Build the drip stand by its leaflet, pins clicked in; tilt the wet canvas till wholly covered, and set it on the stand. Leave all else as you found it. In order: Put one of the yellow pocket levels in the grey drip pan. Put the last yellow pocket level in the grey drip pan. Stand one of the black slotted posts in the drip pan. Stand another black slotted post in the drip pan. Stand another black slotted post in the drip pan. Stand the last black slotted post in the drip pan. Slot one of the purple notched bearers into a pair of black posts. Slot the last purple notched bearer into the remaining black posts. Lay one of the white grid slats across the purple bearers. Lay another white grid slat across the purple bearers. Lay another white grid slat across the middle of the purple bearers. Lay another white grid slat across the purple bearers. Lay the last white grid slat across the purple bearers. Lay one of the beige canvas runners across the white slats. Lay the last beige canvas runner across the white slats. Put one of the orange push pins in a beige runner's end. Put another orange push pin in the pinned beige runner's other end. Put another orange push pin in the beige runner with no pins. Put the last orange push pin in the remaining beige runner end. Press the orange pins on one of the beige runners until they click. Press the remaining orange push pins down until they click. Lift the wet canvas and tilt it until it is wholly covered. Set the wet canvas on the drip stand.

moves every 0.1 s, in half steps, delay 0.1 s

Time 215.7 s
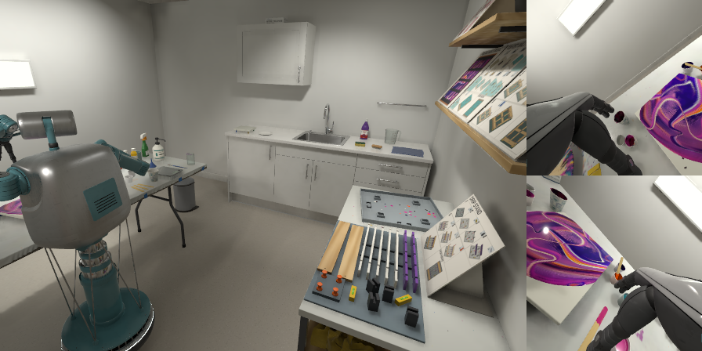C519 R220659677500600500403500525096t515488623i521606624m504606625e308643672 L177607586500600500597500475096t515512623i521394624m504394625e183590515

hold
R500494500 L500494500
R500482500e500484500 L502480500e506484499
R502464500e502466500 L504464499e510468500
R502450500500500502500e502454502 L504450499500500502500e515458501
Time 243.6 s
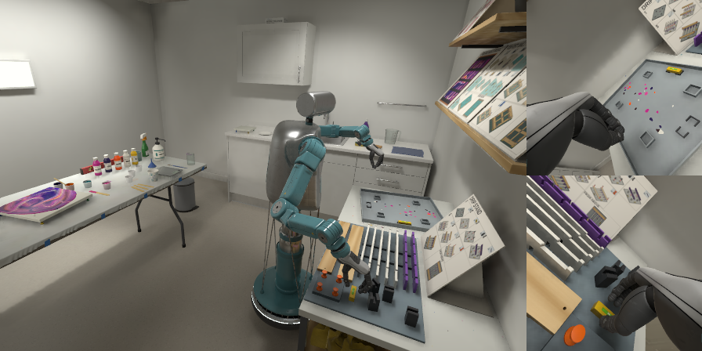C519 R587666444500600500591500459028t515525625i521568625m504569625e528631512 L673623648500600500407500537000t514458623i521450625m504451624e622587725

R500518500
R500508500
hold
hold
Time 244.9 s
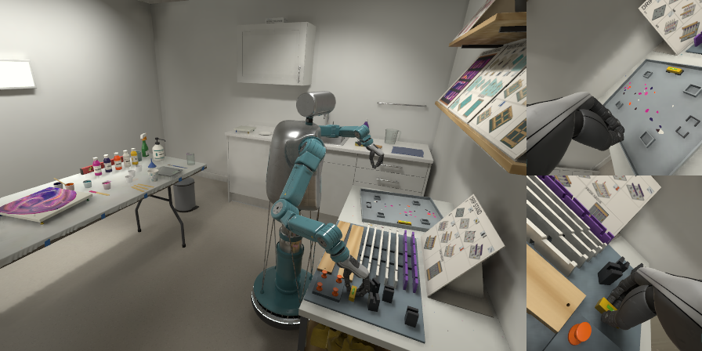C519 R587668444501600500591499458015t515532625i521563626m504562626e529632512 L673623648500600500407500536000t514458623i521450625m504451624e622587725

R504460501t501514495i500492497m500495497
R512438506
R531426511t501514496i499491498m500494498
R554426521
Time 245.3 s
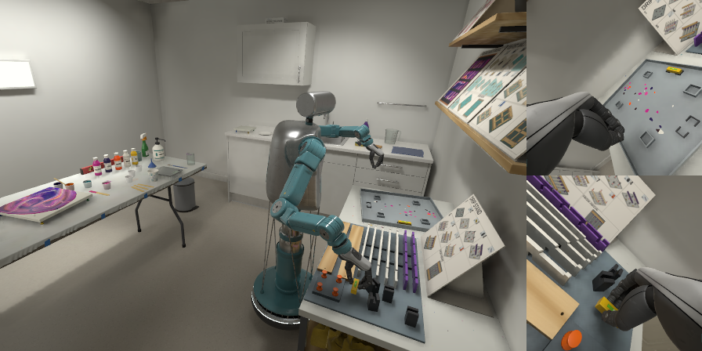C519 R589657445501600500591499458013t516534624i521562625m504562625e528629509 L672623648500600500407500536000t514458623i521450625m504451624e622587725

R581444531
R602466540500498500500
R614486550
R617494555502498500500
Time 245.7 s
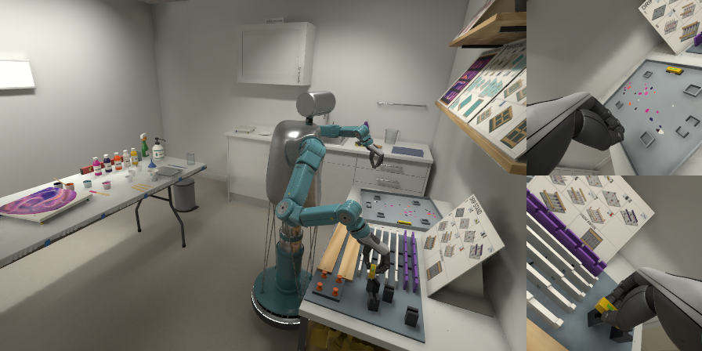C519 R609649453500600500591500459013t516534625i521562626m504562625e536628503 L673623648500600500407500536000t514458623i521450625m504451624e622587724

R616498560
R613500564500496498500
R610500569
R607500572
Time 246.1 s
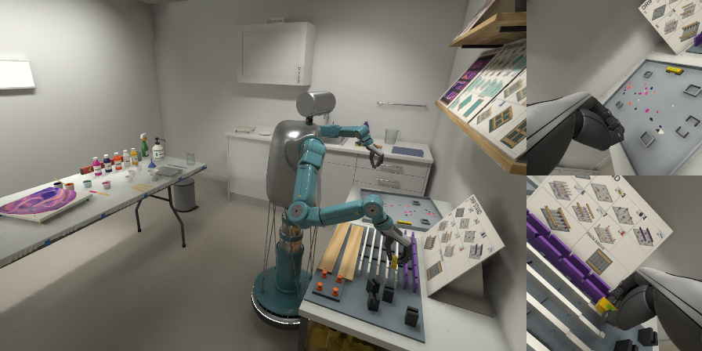C519 R632649466500600500592500461013t516534625i521562626m504562625e548628499 L673623648500600500407500536000t514458623i521450625m504451624e622587724

R604500579500498500500e574504493
R599500584502496500500e578506501
R594498589e580508508
R589498593500496498500
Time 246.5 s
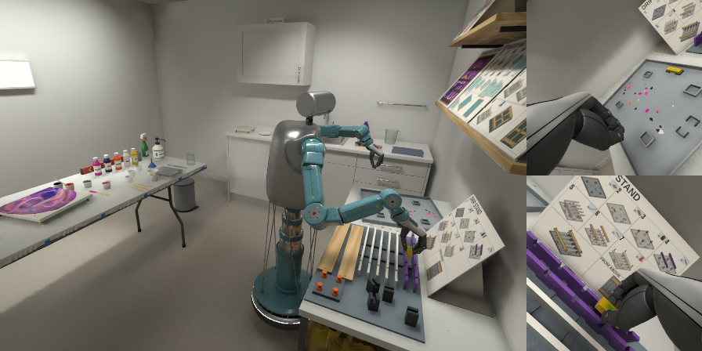C519 R653649483500600500593500462013t516534625i521562626m504562625e564628498 L673623648500600500407500536000t514458623i521450625m504451624e622587724

R582500600
R575502606
R569500612502496498500
R561500615
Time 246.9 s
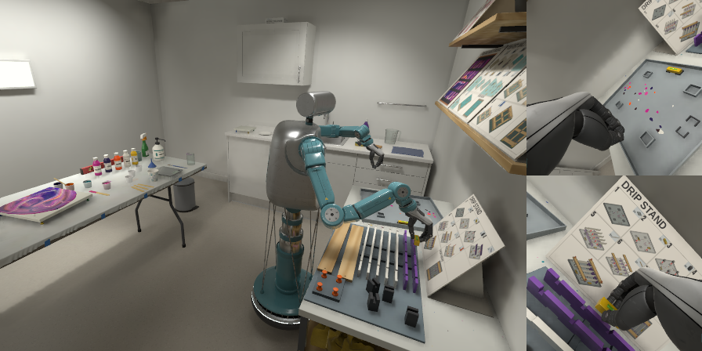C519 R669649505500600500593500464013t516534625i521562626m504562625e581631505 L673623648500600500407500536000t514458623i521450625m504451624e622587724

R552500619502496500500
R542500622
R532500624500496500500
R525500628
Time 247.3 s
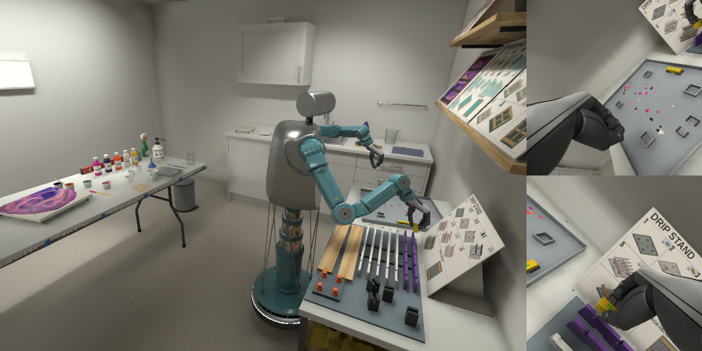C519 R678649530500600500594500466013t516534625i521562626m504562625e594634517 L673623648500600500407500536000t514458623i521450625m504451624e622587724

R515500630
R509500629502498500500
R501500629502496500500
R492500629500496500500
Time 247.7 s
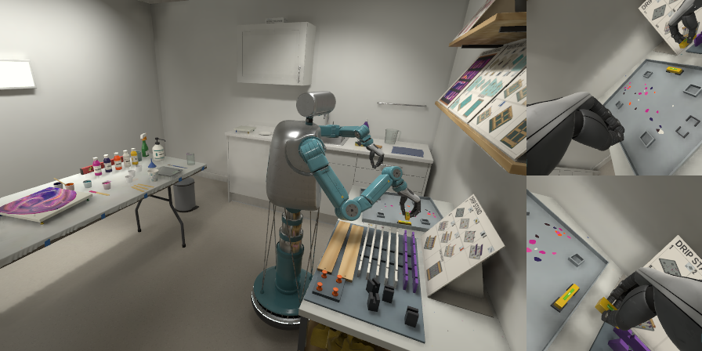C519 R680649557500600500595500468013t516534625i521562626m504562625e602636532 L673623648500600500407500536000t514458623i521450625m504451624e622587724

R485500631e530496559
R480498630500498500500e539480534
R476500627e546466522
R469502624502496500500e543470535
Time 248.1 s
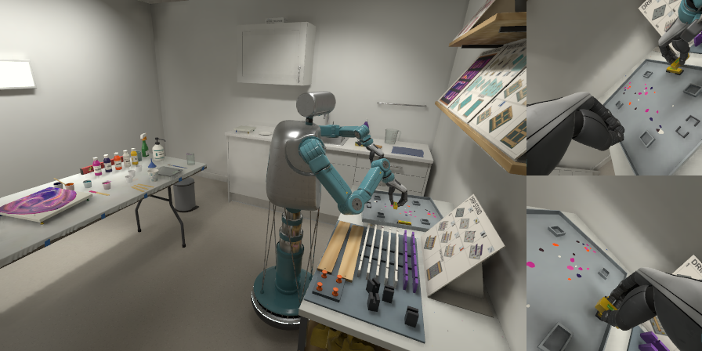C519 R676649584501600500595499469013t516534625i521562626m504562625e610633542 L673623648500600500407500536000t514458623i521450625m504451624e622587724

R464510623e524486560
R460520622t500513495i500491496e506502581
R459538616500498502500e494508581
R460554605e498502562
